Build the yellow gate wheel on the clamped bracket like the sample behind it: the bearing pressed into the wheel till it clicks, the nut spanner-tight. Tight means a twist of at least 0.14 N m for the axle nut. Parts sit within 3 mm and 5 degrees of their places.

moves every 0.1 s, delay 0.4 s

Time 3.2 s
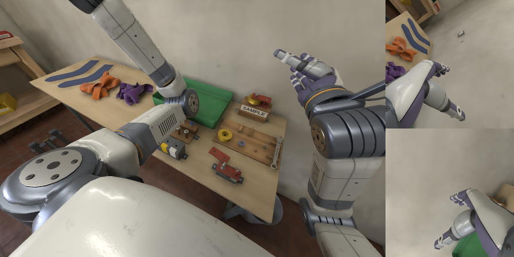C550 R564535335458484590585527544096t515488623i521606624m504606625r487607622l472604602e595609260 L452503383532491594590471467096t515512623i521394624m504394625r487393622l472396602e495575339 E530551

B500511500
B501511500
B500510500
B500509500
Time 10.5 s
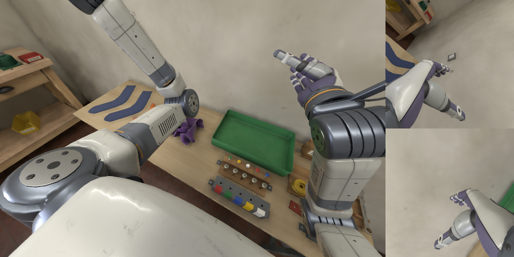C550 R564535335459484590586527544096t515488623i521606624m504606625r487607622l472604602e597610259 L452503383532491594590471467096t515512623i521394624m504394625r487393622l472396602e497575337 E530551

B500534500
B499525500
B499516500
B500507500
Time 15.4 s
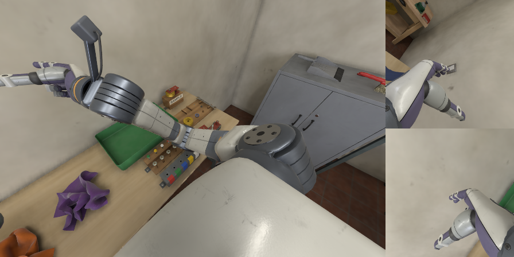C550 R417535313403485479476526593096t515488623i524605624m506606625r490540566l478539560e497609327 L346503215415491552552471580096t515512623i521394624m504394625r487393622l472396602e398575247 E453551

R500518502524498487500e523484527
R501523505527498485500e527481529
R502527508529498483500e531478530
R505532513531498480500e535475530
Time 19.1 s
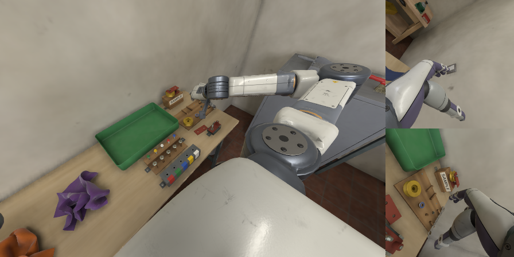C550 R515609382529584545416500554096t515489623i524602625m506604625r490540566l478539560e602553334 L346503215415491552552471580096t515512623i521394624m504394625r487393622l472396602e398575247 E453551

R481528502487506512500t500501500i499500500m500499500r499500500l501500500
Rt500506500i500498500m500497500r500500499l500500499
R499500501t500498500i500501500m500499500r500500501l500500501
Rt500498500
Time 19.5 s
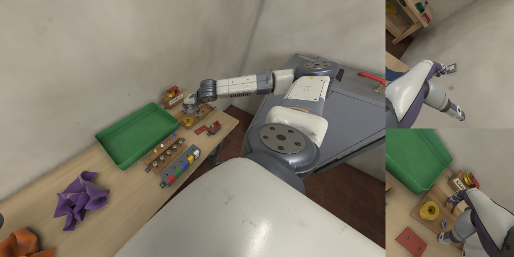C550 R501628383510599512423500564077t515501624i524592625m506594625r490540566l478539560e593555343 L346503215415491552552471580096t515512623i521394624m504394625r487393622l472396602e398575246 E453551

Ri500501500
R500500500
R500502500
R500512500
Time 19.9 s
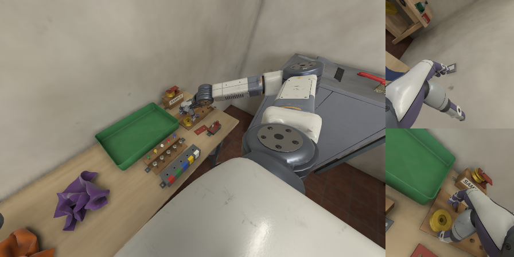C550 R496636383500600500427500568070t515505625i524590626m506592625r490540565l479539559e589557346 L346503215415491552552471580096t515512623i521394624m504394625r487393622l472396602e398575246 E453551

R501522500
R501525500
R500520501
R500511500
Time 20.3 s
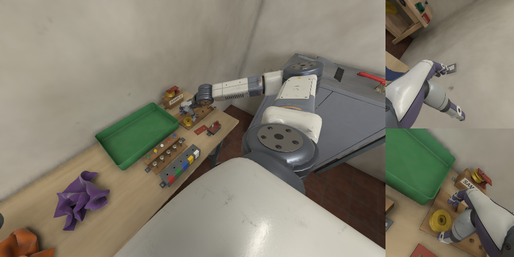C550 R496635383500600501426500568073t515503625i524591626m506591625r490540566l479539560e589557346 L346503215415491552552471580096t515512623i521394624m504394625r487393622l472396602e398575246 E453551

hold
hold
Rt500503500i500497500m500495500
hold
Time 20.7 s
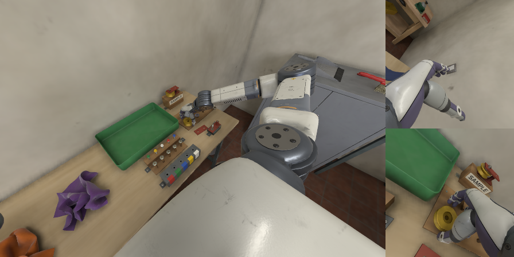C550 R496644383500600500426500568073t515503625i524591626m506591625r490540567l479539560e586559348 L346503215415491552552471580096t515512623i521394624m504394625r487393622l472396602e398575246 E453551

R500501501t500504500i500497500m500495500
Rt500503500i500497500m500495500
Rt500503500i500497500m500495500
Rt500503500i500497500m500495500
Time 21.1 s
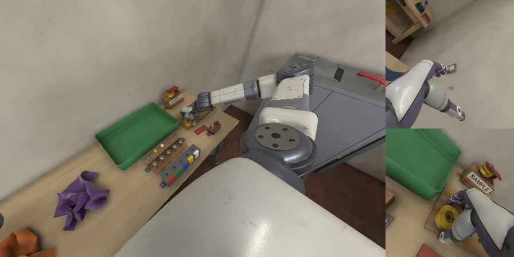C550 R496645383500600501426500568072t515503625i524591626m506590625r490540567l479539560e586559348 L346503215415491552552471580096t515512623i521394624m504394625r487393622l472396602e398575247 E453551

Rt500504500i500496500m500495500
Rm500495500
Rt500504500i500496500m500495500
Rt500499500i500496500m500498500
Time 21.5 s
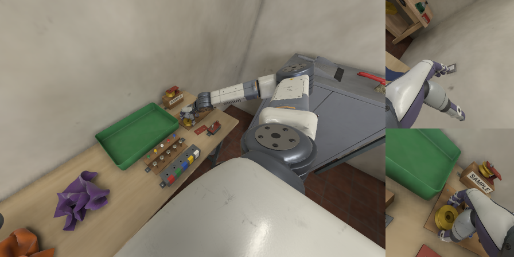C550 R496645383500600501426500568062t515507625i524586626m506583625r490540567l479539560e586559348 L346503215415491552552471580096t515512623i521394624m504394625r487393622l472396602e398575247 E453551

Ri500496500m501500500
Ri500495500
Ri500495500
Ri500499500m500499500
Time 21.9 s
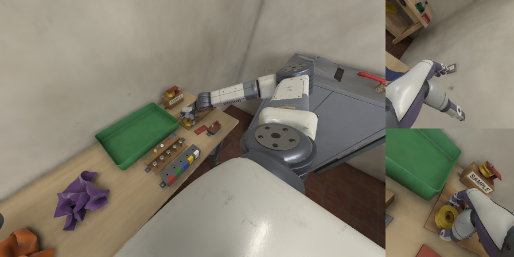C550 R496645383500600501426500568055t515510625i524582626m506578626r490540567l479539560e586559348 L346503215415491552552471580096t515512623i521394624m504394625r487393622l472396602e398575247 E453551

Rt500507500i500497499m499496499r500500499l500500499
Rt500508500i500497499r500500497l500500497
Rt500509499i500495499m500496499
Rt501510499i499495499m500495499r500500497l501500497
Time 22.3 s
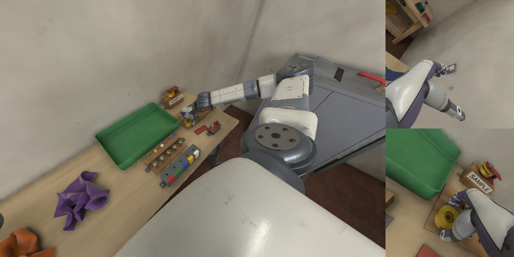C550 R496645383500600501426500568054t515509625i524577626m507578626r490540567l479539560e586559348 L346503215415491552552471580096t515512623i521394624m504394625r487393622l472396602e398575247 E453551

R500500500499500500500t501511499i499494499m500494499r500500497
Rt501513499i499493499m500494499r500500497l501501498
Rt500514499m500493499r500500497l500501498
Rt500515499l500500498
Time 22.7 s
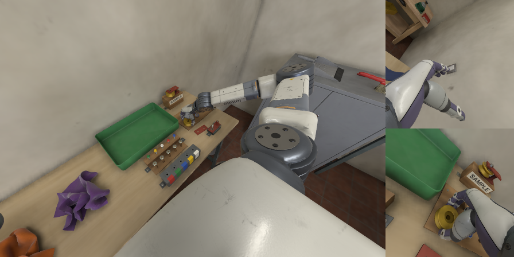C550 R496645383500600501426500568050t515511624i524576625m506576625r490540564l478539557e586559348 L346503215415491552552471580096t515512623i521394624m504394625r487393622l472396602e398575247 E453551

Rt500517498i499493499r500501498l500500498
Rt500518498i499492499m500492498r500501498l500501498
hold
Rt500518498r500501498l500501498
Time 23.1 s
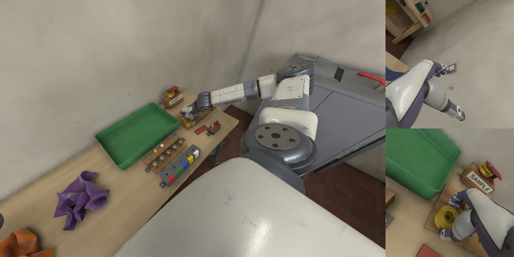C550 R496645383500600500426500568049t515511624i524575625m506575625r490540560l479540554e586559348 L346503215415491552552471580096t515512623i521394624m504394625r487393622l472396602e398575247 E453551

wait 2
R499494500r499501499
R500487500
R501474499
R506464497
R520465490
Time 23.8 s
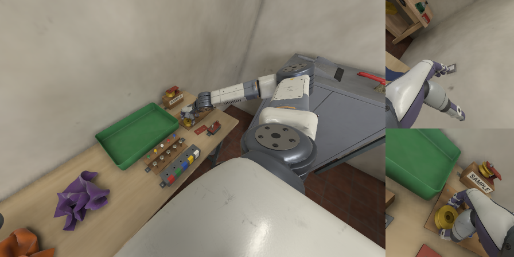C550 R496645383500600500426500568049t515511624i524575625m506575625r490542557l478541551e586559348 L346503215415491552552471580096t515512623i521394624m504394625r487393622l472396602e398575247 E453551

R535475483
R546484479e541488462
R548488478e539489457
R548489478
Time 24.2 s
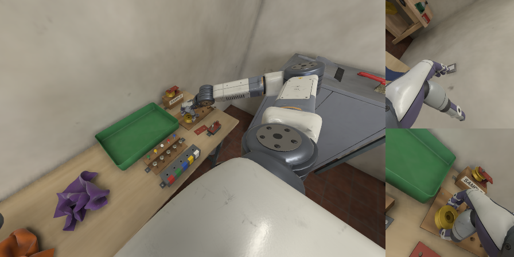C550 R498634382500600500426500568048t514512624i524575625m506576625r490542556l478541551e589557345 L346503215415491552552471580096t515512623i521394624m504394625r487393622l472396602e398575246 E453551

R547491478t502518498i499491499m500491498
R540499481
R531506485
R517507491
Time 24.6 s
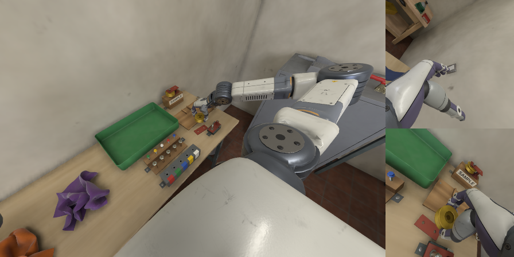C550 R515628374500600500426500568048t514512624i524575625m506576625r490542556l478541551e604552332 L346503215415491552552471580096t515512623i521394624m504394625r487393622l472396602e398575246 E453551

hold
hold
hold
hold
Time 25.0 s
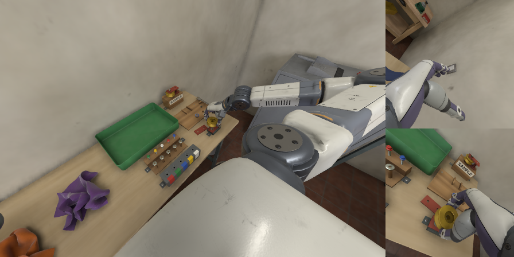C550 R530629368500600500426500568048t514512624i524575626m506575626r490542556l478541551e614546316 L346503215415491552552471580096t515512623i521394624m504394625r487393622l472396602e398575247 E453551

R499503501
R499507502
R499510502
R499509501
R500508499
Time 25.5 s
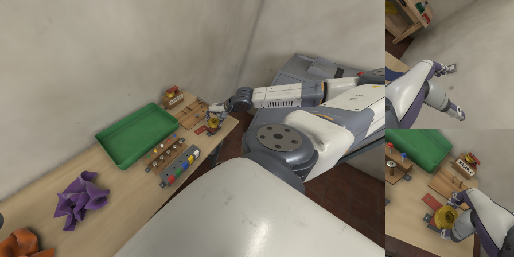C550 R531629367500600500426500568048t514512624i524575626m506575626r490542556l478541551e614546315 L346503215415491552552471580096t515512623i521394624m504394625r487393622l472396602e398575246 E453551

R500505499
R500503499
hold
hold
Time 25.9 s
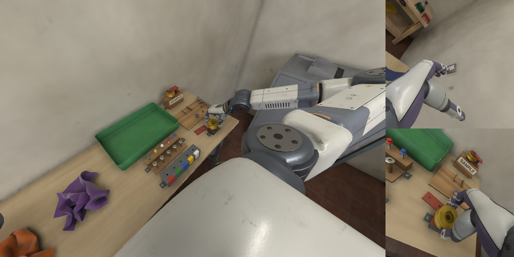C550 R531633368500600500426501568048t514512624i524575626m506575626r490542556l478541551e613547317 L346503215415491552552471580096t515512623i521394624m504394625r487393622l472396602e398575246 E453551

Rt503518498m500491497
hold
R500501500
R500507500
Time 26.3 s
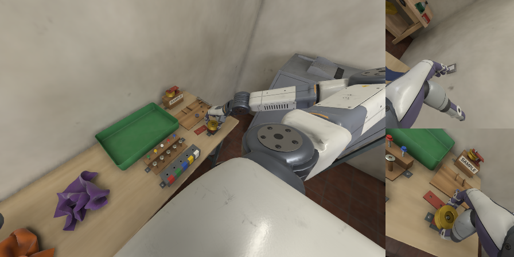C550 R530635368500600500426500568048t514512624i524575626m506575626r490542556l478541551e613547318 L346503215415491552552471580096t515512623i521394624m504394625r487393622l472396602e398575246 E453551

R500512500e499508503
R500513499e498507504
R500509500e499504503
R500504499
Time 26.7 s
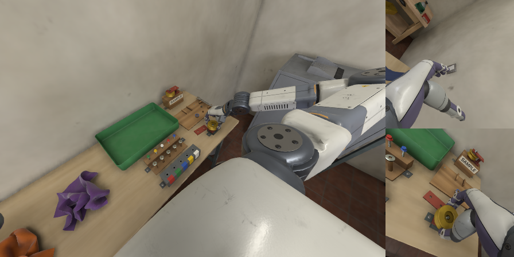C550 R530635368500600500426500568048t516511624i524575626m506575625r490542556l478541551e613547318 L346503215415491552552471580096t515512623i521394624m504394625r487393622l472396602e398575246 E453551

hold
R500501499t500518498
hold
R500501500t500514499i499493499m500493499
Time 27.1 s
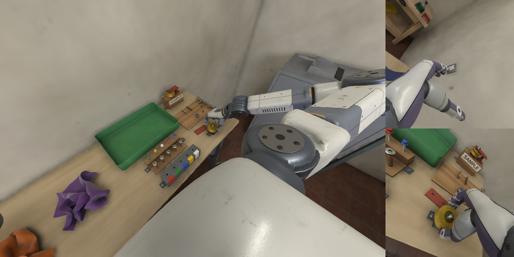C550 R531640367500600500426500568048t516511624i524575626m506575625r490542556l478541551e612550319 L346503215415491552552471580096t515512623i521394624m504394625r487393622l472396602e398575246 E453551

Rt500505500i500498500m500498500
Rt501499500i500501500m500501500
Rt501497500i500503500m500503500
R500499500t501495500i500505500m500506500
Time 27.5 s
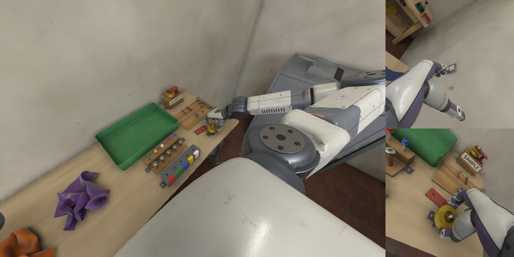C550 R530640368500600500426500568048t515511624i524575626m506575625r490542556l478541551e612550320 L346503215415491552552471580096t515512623i521394624m504394625r487393622l472396602e398576247 E453551

R500490500t500491500i500514500m500514500r500499502l500500503
R500480500t499494500i500512500m500511500r500498506l500499503
R500474500t499500500i500506500m500506500r500500505l501498506
R500474500r500500503
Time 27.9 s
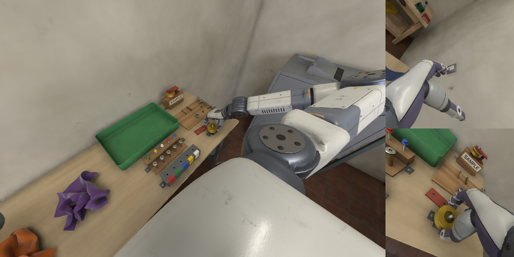C550 R530640368500600500426500568052t516509624i524577626m506576625r490542556l478541551e612550320 L346503215415491552552471580096t515512623i521394624m504394625r487393622l472396602e398576247 E453551

R500484500i500499500r500500502l500500503
Rr500500502l500500502
Rr500500502
Rr500500502
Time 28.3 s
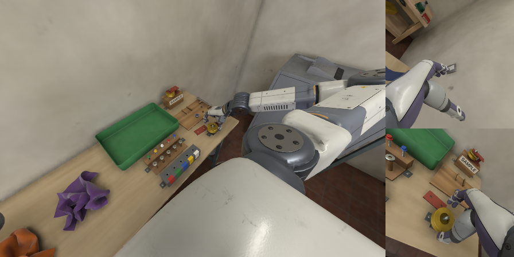C550 R530634368500600500426500568072t515502625i524590626m506589625r490541561l478540555e613548317 L346503215415491552552471580096t515512623i521394624m504394625r487393622l472396602e398576247 E453551

Rl501500501
Rm500499500
Rt500496500i498505500m499487496
Rt500490500i495511500m498466481
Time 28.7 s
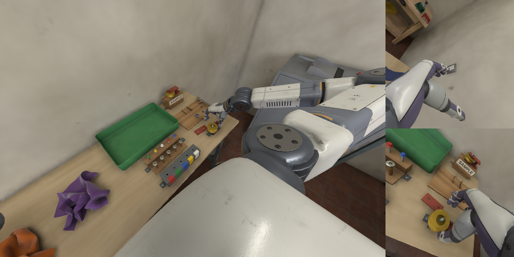C550 R531630368500600500426500568069t515505625i524589626m506589625r490541564l478539559e614546316 L346503215415491552552471580096t515512623i521394624m504394625r487393622l472396602e398576247 E453551

Rt500486499i493514498m499461463r500499501
Rt500488498i494511497m501474459
Ri496506498m501489474
hold
Rm501499494
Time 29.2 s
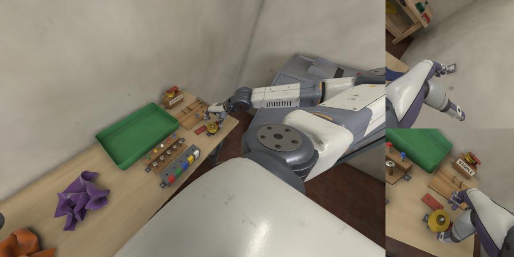C550 R530630368500600500426500568068t515500625i522595626m505571619r490541565l479539559e614546316 L346503215415491552552471580096t515512623i521394624m504394625r487393622l472396602e398576247 E453551

hold
Rm500500497
hold
R499495501
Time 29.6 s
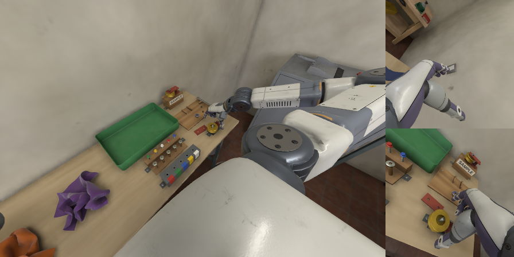C550 R530630368500600500426500568071t515488623i515606623m506544579r490540566l479539560e614546316 L346503215415491552552471580096t515512623i521394624m504394625r487393622l472396602e398576247 E453551

R498483503
R494477509t500514502i500486502
R486489520t500517499i500482499e491507517
R478509530t500516496i500485496e483514533
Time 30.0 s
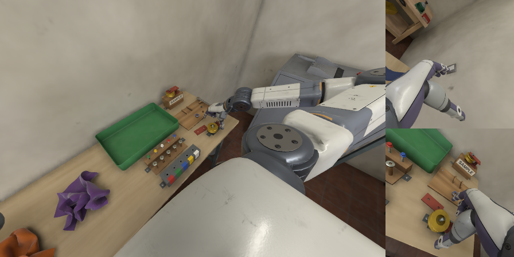C550 R530630368500600500426500568071t515488623i515606623m506544574r490540566l479539560e614546316 L346503215415491552552471580096t515512623i521394624m504394625r487393622l472396602e398576247 E453551

R475521535t500512489i501486484e478516539
R475524536t501511485i501489485
R476524535t501511488i501490490
R476524533t499503497i499500500
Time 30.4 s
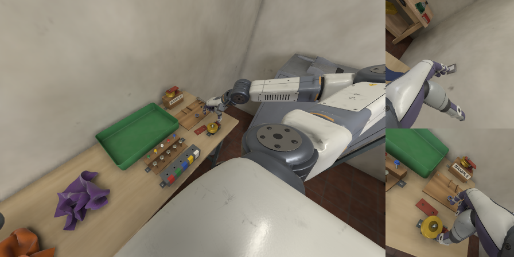C550 R527624373500600500426500568049t515503623i515590624m506544574r490540566l479539560e613546318 L346503215415491552552471580096t515512623i521394624m504394625r487393622l472396602e398576247 E453551

R476523534t499499499i500499499
R478521531t500502498i500498498
R487512519t501506497i501493497m500500499r500500499l500500499
Rt501502499i500499500m501500500r501500500l500499500
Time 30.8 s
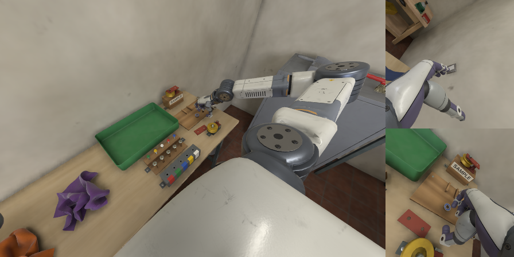C550 R517633387500600499426501568027t516517608i516575608m506544574r490540566l479539560e603552333 L346503215415491552552471580096t515512623i521394624m504394625r487393622l472396602e398575247 E453551

R501499500t500502499i500498500m501500500r501500500l500499500
Rt501500500i500502501m500500501r500500501l500500501
Ri500501500
R500507500
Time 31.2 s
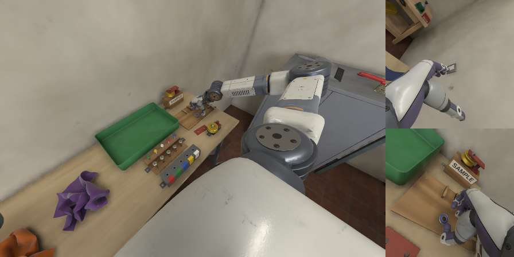C550 R510640396500600499426501568022t516520607i517572607m506544574r490540565l479539559e592556343 L346503215415491552552471580096t515512623i521394624m504394625r487393622l472396602e399575246 E453551

R501516499
R501520499
R501518500
R500511500
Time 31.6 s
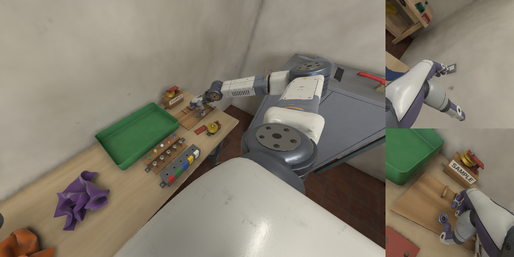C550 R510640397500600500426500568023t517520606i517573608m506544575r490540566l479539560e592556343 L346503215415491552552471580096t515512623i521394624m504394625r487393622l472396602e398575247 E453551

R500505500
hold
Rt500503500i500498500
Rt500505500i500495500
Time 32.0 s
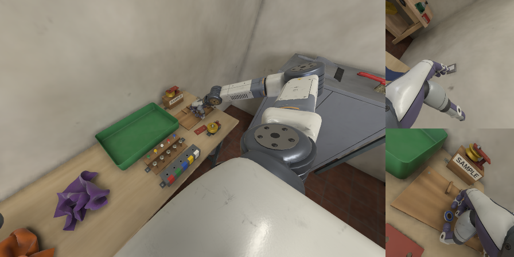C550 R510647396500600500426501568023t517520607i517573607m506544575r490540566l479539560e590557345 L346503215415491552552471580096t515512623i521394624m504394625r487393622l472396602e398575247 E453551

Rt500505500
Ri501495500
Rt500502500i501495500
Ri500495500
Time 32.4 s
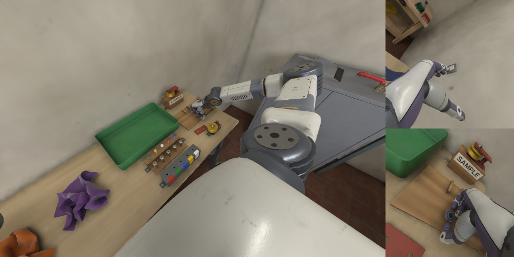C550 R510648397500600500426500568021t517522607i517572607m506544575r490540566l479539560e590558345 L346503215415491552552471580096t515512623i521394624m504394625r487393622l472396602e398575247 E453551

Rt500498500i500499500
Rt500501499i500498499m500500498r500500498l500500498
Rt500503498m500500497r500500497l501500497
Rt500505498i500496498m500500497r500500497
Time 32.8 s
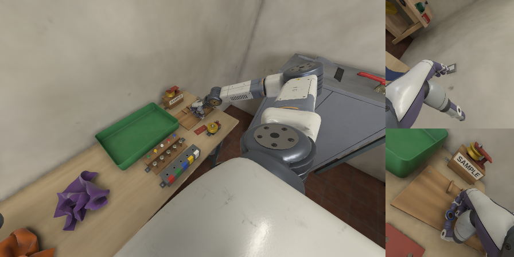C550 R510648396500600500426500568014t517526607i518566608m506544575r490540566l479539560e590558345 L346503215415491552552471580096t515512623i521394624m504394625r487393622l472396602e398575247 E453551

Rt500504499i501496498m500500497r500500497l501501497
Ri501495499m500500497r500500497
Rm500500497r500500497l500500498
Rm500500497r500500497l500500498
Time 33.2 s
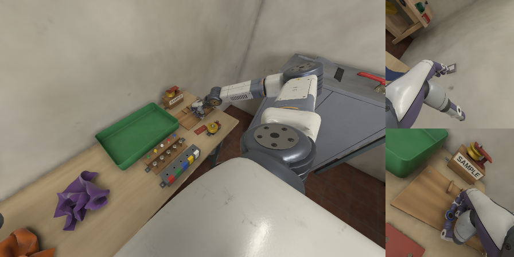C550 R510648396500600500426500568013t517526606i517566608m506544572r490540564l479539558e590558345 L346503215415491552552471580096t515512623i521394624m504394625r487393622l472396602e398575247 E453551

hold
Rm500500497r500501498l500501498
hold
hold
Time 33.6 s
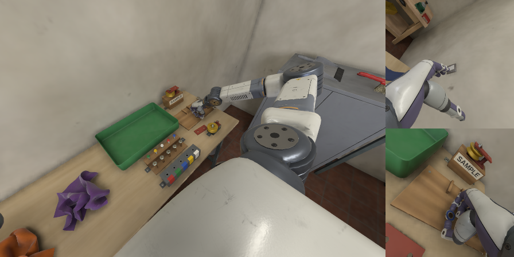C550 R510648397500600500426500568012t517527606i518565608m506544568r490540561l479540555e590558345 L346503215415491552552471580096t515512623i521394624m504394625r487393622l472396602e398575247 E453551

R500496500m500501499r499501499l500501499
R500491500
R501481498
R504474494
R513472481
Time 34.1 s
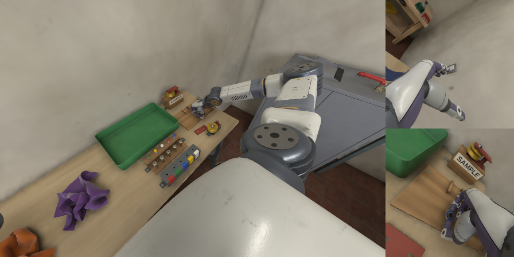C550 R510648397500600500426500568012t517527606i518565608m506544565r490541558l479541553e590558345 L346503215415491552552471580096t515512623i521394624m504394625r487393622l472396602e398575247 E453551

R523475467
R530479458e537486462
R532481456
R531483456
